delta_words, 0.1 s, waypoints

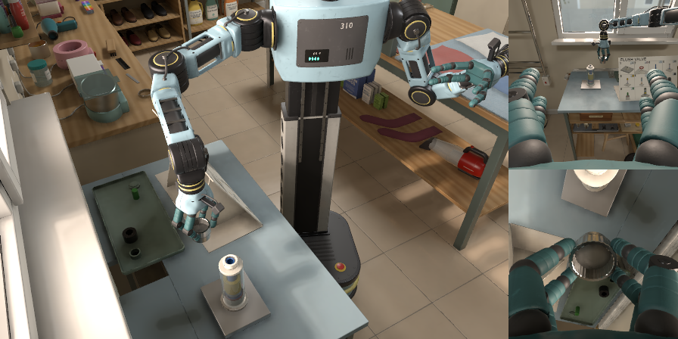R -158 785 716, 0 100 1, -65 1 -76, 37, tips 19 -27 131, 19 26 131, -19 25 131, -19 -26 131. L 490 566 976, -88 7 -47, -47 2 88, 112, tips 19 66 131, 19 -66 131, -19 -66 131, -19 66 131. Base. Camera 1015, -2 65 76, 100 3 0

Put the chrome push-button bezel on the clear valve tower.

R right 60 up 10 near 57 ccw 22 close 15t500506499i500490498m500491498r500509498 L right 0 tipaway 0 B500500501
